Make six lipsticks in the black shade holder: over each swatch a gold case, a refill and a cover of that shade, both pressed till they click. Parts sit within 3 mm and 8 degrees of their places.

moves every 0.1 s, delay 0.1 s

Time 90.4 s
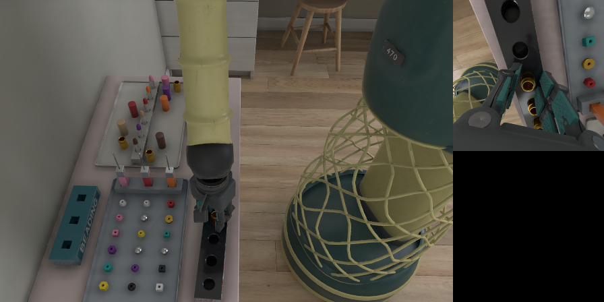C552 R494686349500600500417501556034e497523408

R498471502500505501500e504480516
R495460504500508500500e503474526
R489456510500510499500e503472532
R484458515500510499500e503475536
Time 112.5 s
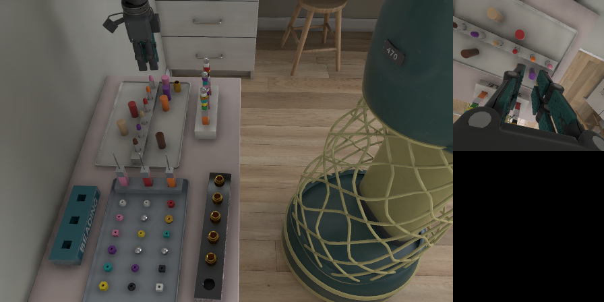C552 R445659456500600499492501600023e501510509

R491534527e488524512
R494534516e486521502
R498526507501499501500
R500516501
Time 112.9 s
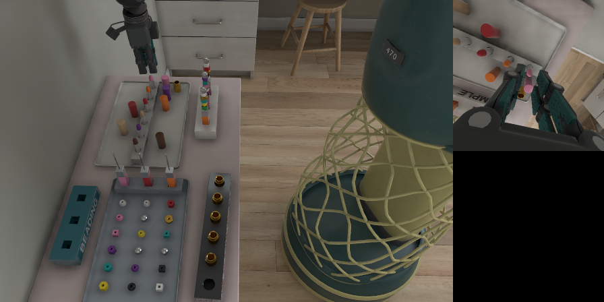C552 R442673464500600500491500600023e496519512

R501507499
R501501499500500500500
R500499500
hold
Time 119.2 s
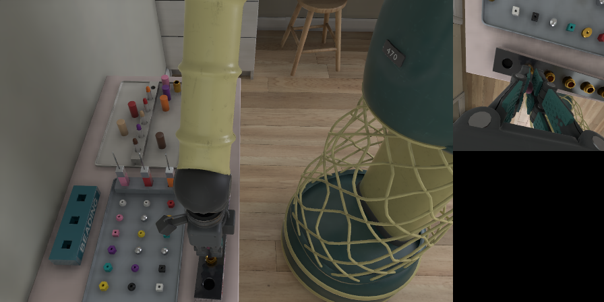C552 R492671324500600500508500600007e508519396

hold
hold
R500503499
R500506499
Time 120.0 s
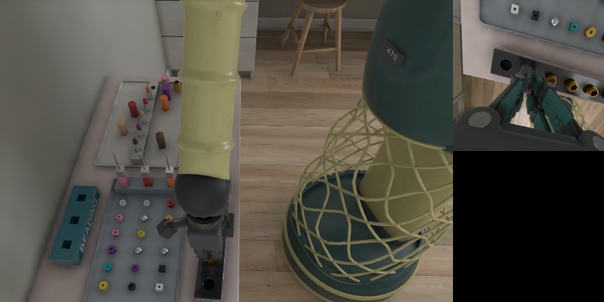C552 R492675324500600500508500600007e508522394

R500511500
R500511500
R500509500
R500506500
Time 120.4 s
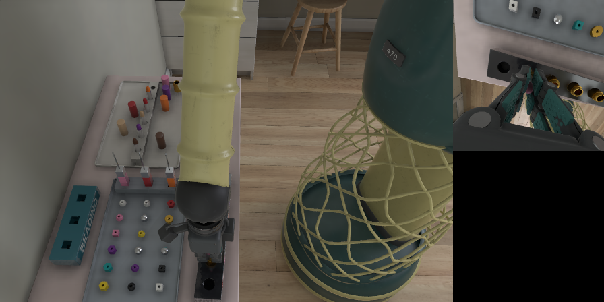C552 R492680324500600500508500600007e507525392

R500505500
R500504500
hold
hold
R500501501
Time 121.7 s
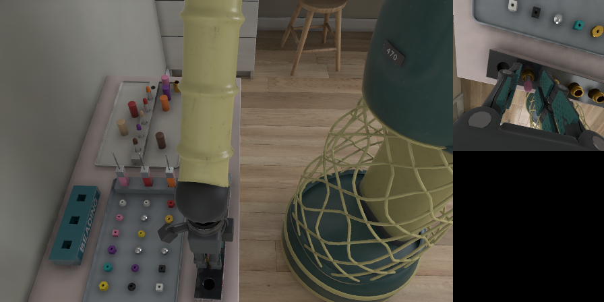C552 R492677324500600500508500600034e507523394

R498457507500501500500e504471523
R494456519e503468531
R491462531e500469537
R488472542501501500500e496474540
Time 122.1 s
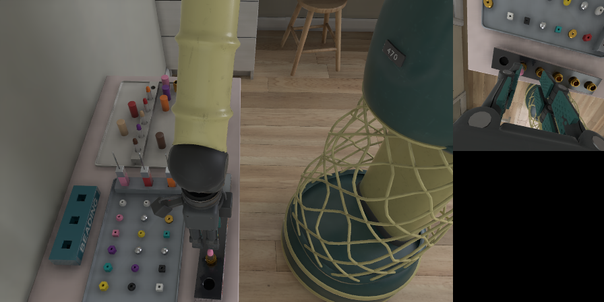C552 R490659332500600499509501600034e509509406

R486483549
R486492551
R486497552500501499500
R485499552e491491538
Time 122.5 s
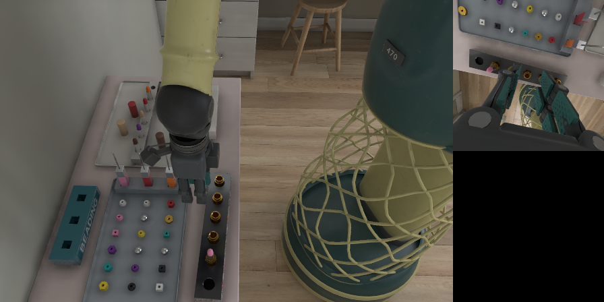C552 R484655354500600499510501599034e506502423

R485500553501501500500e492492537
R485500552e494492536
R486499552e495493537
R486500552501501500500e496494538
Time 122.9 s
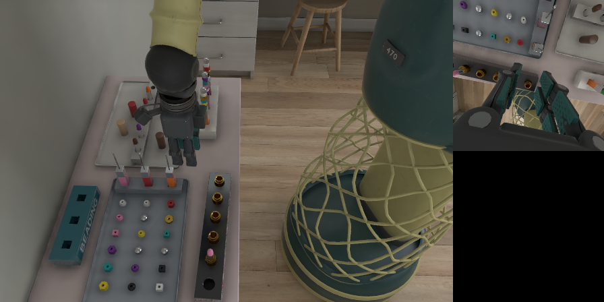C552 R477654377500600500511500599034e503498440

R486500552
R486500552500501500500
R486500552
R486499553501501500500e498498541
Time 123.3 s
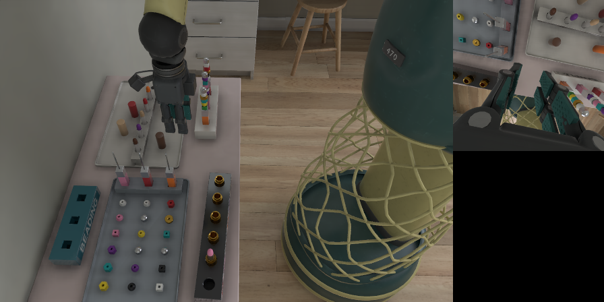C552 R471655400500600499512501599034e502496457

R486499552e499500543
R485500552501501500500e501501542
R486500552e502501541
R486499552e504501541
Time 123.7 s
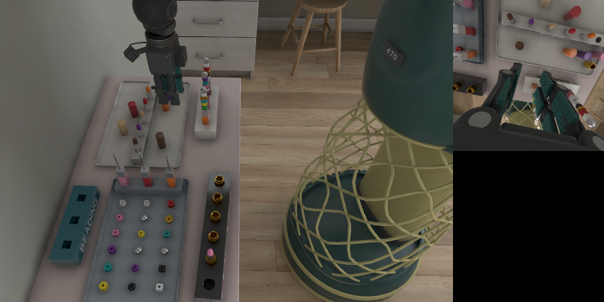C552 R465654423500600499514501599034e502497477

R486500552501501500500e505503541
R486502552e505505541
R486504551e505507539
R486510550501501500500e502510535
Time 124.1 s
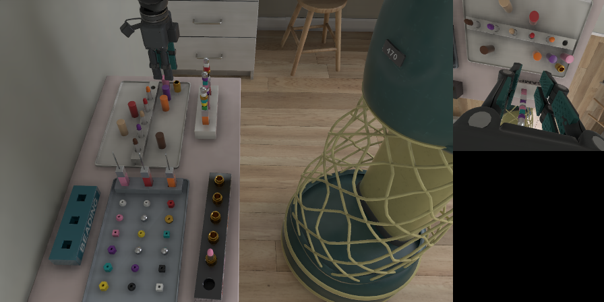C552 R459655446500600500514500599034e505499496

R487517548e498514530
R488527542
R490535535
R494538523501501501500
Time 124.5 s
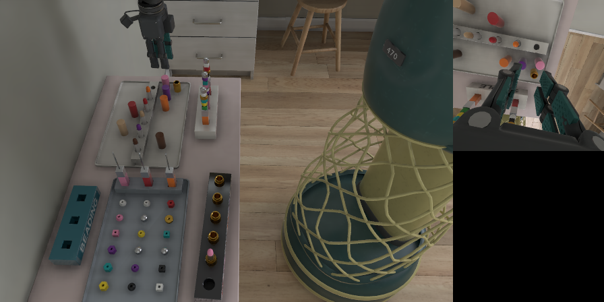C552 R453666464501600500515500599034e501508507

R497537512e480523493
R499527505e484518493
R499516502500501500500e490510493
R500507500e495503494
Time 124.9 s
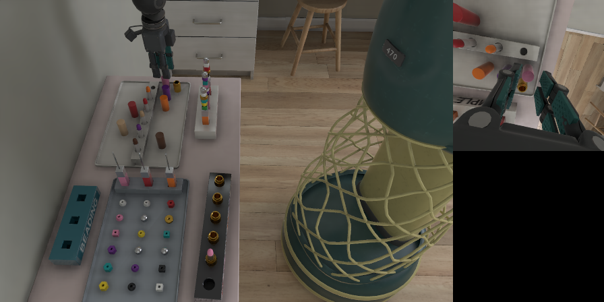C552 R452679468500600500517500599034e495515505

Re499501497
hold
hold
hold
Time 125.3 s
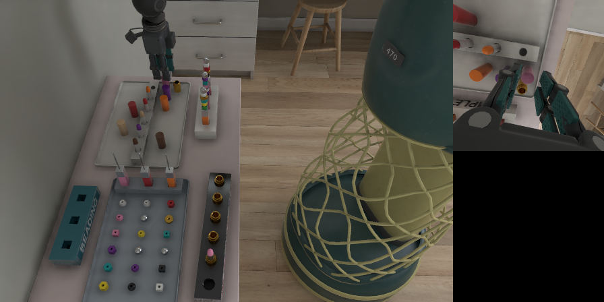C552 R452679468500600500517500599034e494516504

hold
hold
R501500498
hold
hold
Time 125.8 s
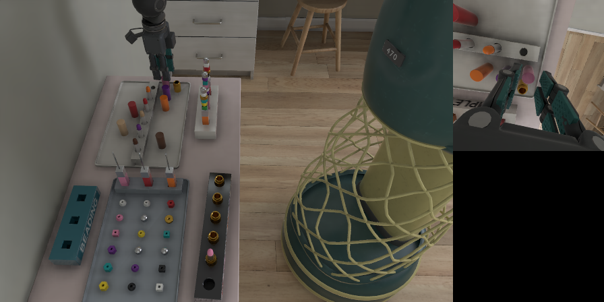C552 R452680468500600500517500599034e494516504

R500499500
hold
R500502500500500500496
R500507499
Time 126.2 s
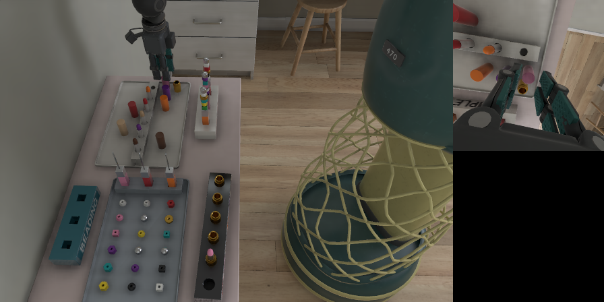C552 R452680468500600500517500599031e494516504

R500511499
R500513500
R501513500
R501510500
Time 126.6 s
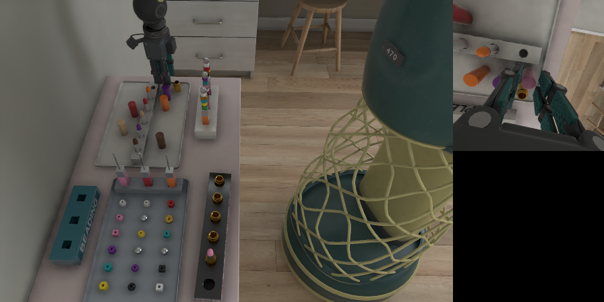C552 R452685468501600500517500599030e491520501

R500506500
R500503500
hold
hold
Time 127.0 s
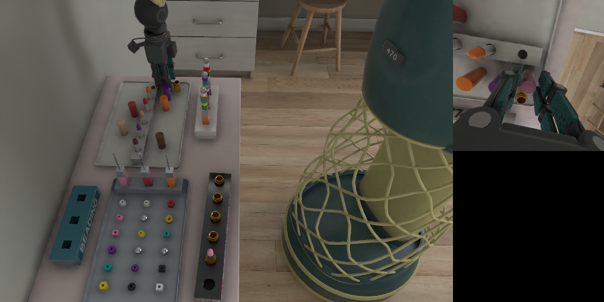C552 R452687468501600500517500599030e490521500

R500500499500500501470
hold
hold
R501499500
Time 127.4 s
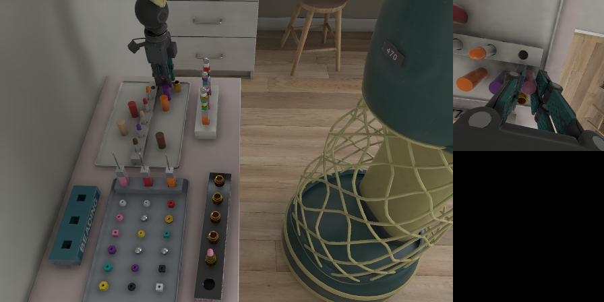C552 R452687467500600500517500599020e490520499

R501496500e503499508
R500489500e506495511
R501477498500499500500e512486510
R502464494
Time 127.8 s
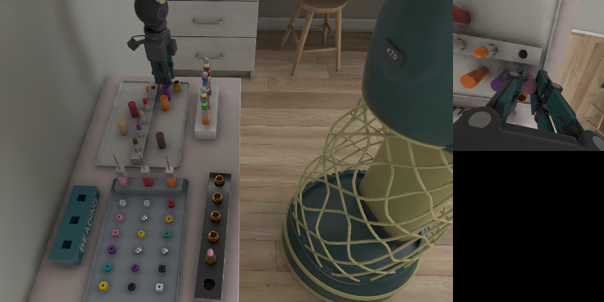C552 R452682468500600500516500599020e493517502

R504457487
R506455479e522473504
R508460470500499499500
R510467463
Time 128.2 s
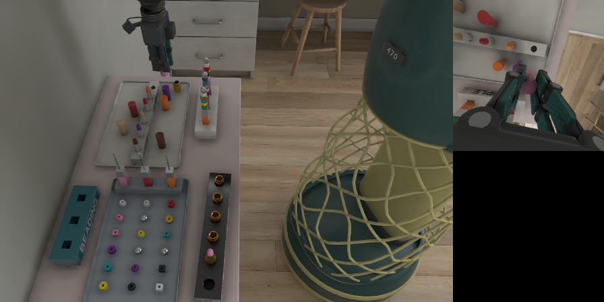C552 R455664459499600500515500599019e502505503

R511475457500499499500
R513482453e503486471
R514488451500499500500e499490467
R514494450e497493464
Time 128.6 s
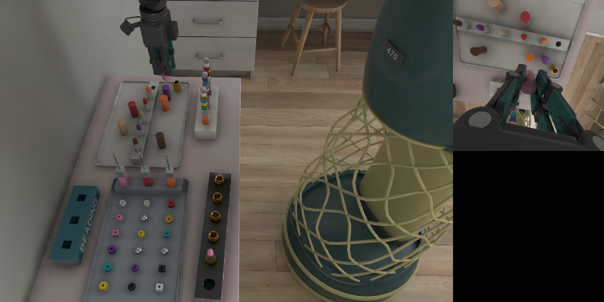C552 R460655439500600501514499599019e504498489

R513497450e496496462
R513499449499499500500e496498461
R514499449e497499461
R515500450e498500461
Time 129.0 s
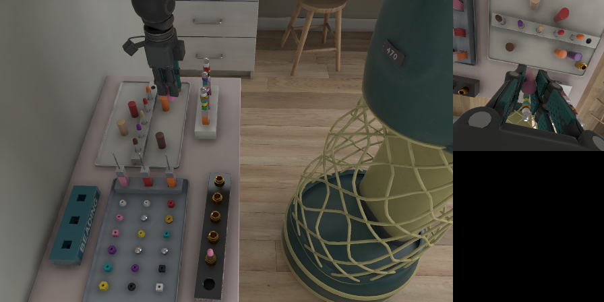C552 R466655417500600500513500599019e502496471

R514500450499499500500e499501461
R513500449e499502462
R514500449e500503462
R514500450500499500500e502503463
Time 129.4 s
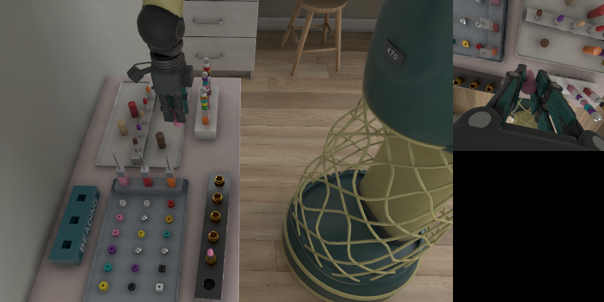C552 R472655395500600500512500599019e502497453

R514500450
R514500450499499500500
R514500450
R513499450499499500500e503507467
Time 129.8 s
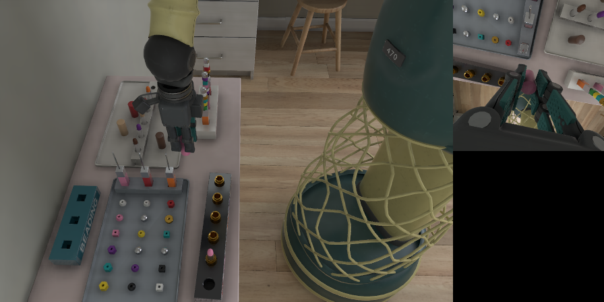C552 R479655373500600500511500599019e504499436

R514499450e503509469
R514500450e505509467
R514500449499499500500e506510466
R514500449e506510467
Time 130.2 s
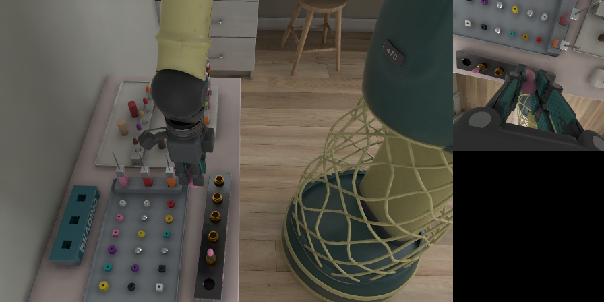C552 R485655351500600500510500600019e506502421

R514501450500499500500e506512467
R514503451e507514467
R512508456e506516469
R510516465499499500500e503518471
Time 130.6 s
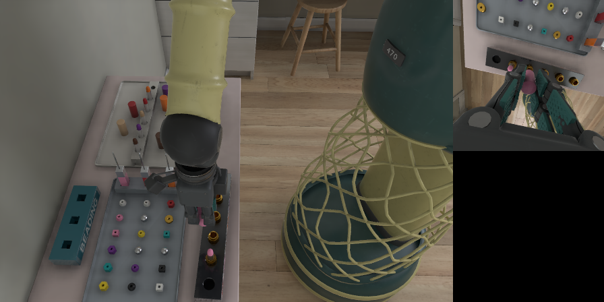C552 R490657330500600501509499600019e509509406

R507518476e501516478
R503516489e499512487
R501510498e499507495
Re499502499
